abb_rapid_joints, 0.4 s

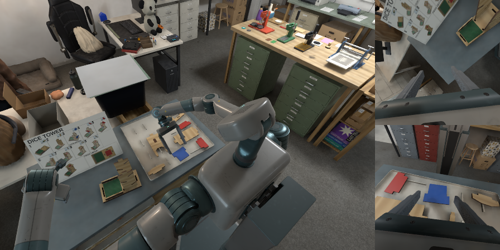R joints 73 10 -96 61 -66 104 -129, 513 -53 46, -72 -4 -69, -4 100 -2, 111. L joints -15 82 36 124 -108 98 -16, 467 591 301, 37 22 -90, -58 -70 -41, 90. Torso joints 805. Base. Camera -95 356 1087, 52 -42 -75, -61 -79 2
T_ROB_R: MoveAbsJ [72.6,10.2,-96.3,60.7,-66.1,104.3,-129.3], vmax, fine, tool0;
T_ROB_R: g_MoveTo 111.0;
T_ROB_L: MoveAbsJ [-15.4,81.5,36.1,124.4,-108.2,98.3,-16.1], vmax, fine, tool0;
T_ROB_L: g_MoveTo 89.8;
Set_torso [804.6];
Set_base [0.0,0.0,0.0];

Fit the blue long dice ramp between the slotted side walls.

T_ROB_R: MoveAbsJ [71.8,11.1,-96.3,62.5,-67.2,102.3,-129.4], vmax, fine, tool0;
Set_base [0.0,0.1,0.0];
